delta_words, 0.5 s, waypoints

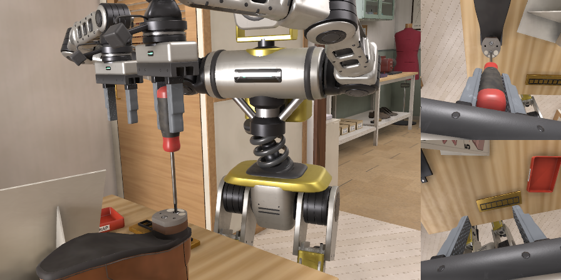R -200 138 908, 0 100 0, -73 0 69, 66. L -67 109 636, 1 100 0, -56 1 83, 29. Base. Camera 470, -1 21 98, 100 4 0

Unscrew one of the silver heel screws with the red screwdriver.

R right 0 L down 5 ccw 49 close 29 B500500500
